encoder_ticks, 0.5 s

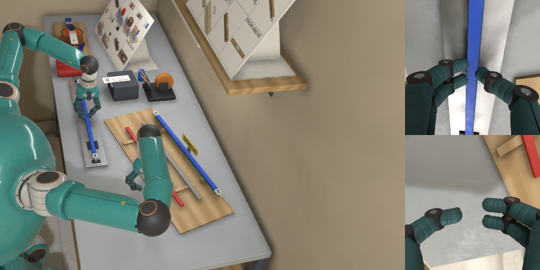R joints 116 87 -69 129 107 -92 98, 401 -229 109, 0 -1 -100, 87 -49 1, 22, tips 0 -21 130, 12 19 131, -12 19 131. L joints 107 94 -78 124 -80 83 38, 416 302 32, -6 2 -100, 96 -26 -6, 7, tips 0 12 145, 12 -12 146, -12 -12 146. Torso joints 368. Base. Camera -171 -1181 1310, 48 60 -64, 84 -53 13
3363,3037,1262,3510,3269,1003,3167,22,0,-21,130,12,19,131,-12,19,131,3261,3121,1159,3456,1140,2992,2483,7,0,12,145,12,-12,146,-12,-12,146,368,0,0,2048

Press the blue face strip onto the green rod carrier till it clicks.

3363,3034,1262,3508,3269,1002,3167,23,0,-20,130,12,19,131,-12,19,131,3249,3119,1154,3454,1128,2981,2480,0,0,-9,133,12,6,138,-12,6,138,367,0,0,2048
